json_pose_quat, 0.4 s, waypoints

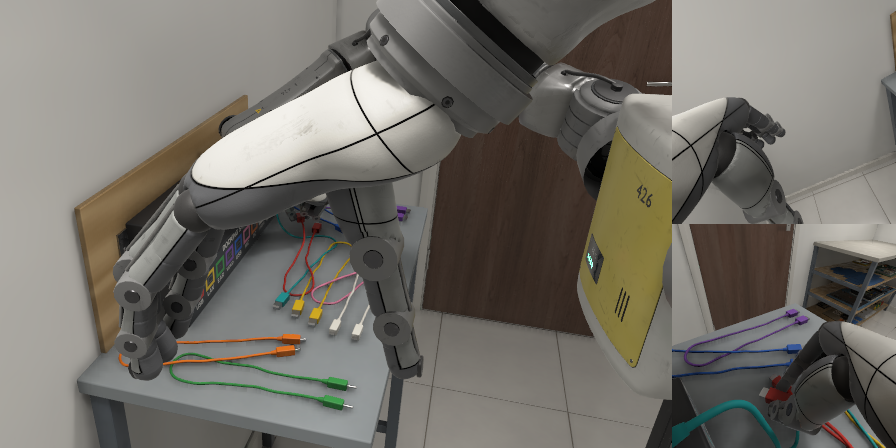R 570 -433 47, 19 -43 -88, -92 -40 0, 4, tips 16 36 134, 17 63 135, 7 49 68, -11 47 60. L 463 403 396, 0 0 -100, -100 0 0, 104, tips 9 10 133, 25 -112 135, 6 -113 135, -11 -113 131. Base. Camera 423 642 585, 6 -89 -46, -100 -9 4
{"right": {"position": [0.570, -0.433, 0.047], "rotation": [0.133, 0.811, -0.533, 0.202], "gripper": 0.004, "thumb": [0.016, 0.036, 0.134], "index": [0.017, 0.063, 0.135], "middle": [0.007, 0.049, 0.068], "ring": [-0.011, 0.047, 0.060]}, "left": {"position": [0.463, 0.403, 0.396], "rotation": [0.001, 0.707, -0.707, -0.001], "gripper": 0.104, "thumb": [0.009, 0.010, 0.133], "index": [0.025, -0.112, 0.135], "middle": [0.006, -0.113, 0.135], "ring": [-0.011, -0.113, 0.131]}, "base": [0.000, 0.000, 0.000]}

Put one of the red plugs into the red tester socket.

{"right": {"position": [0.544, -0.409, 0.082], "rotation": [0.121, 0.850, -0.466, 0.212], "gripper": 0.000, "thumb": [0.017, 0.050, 0.129], "index": [0.019, 0.050, 0.130]}, "left": {"rotation": [0.000, 0.707, -0.707, -0.001]}}
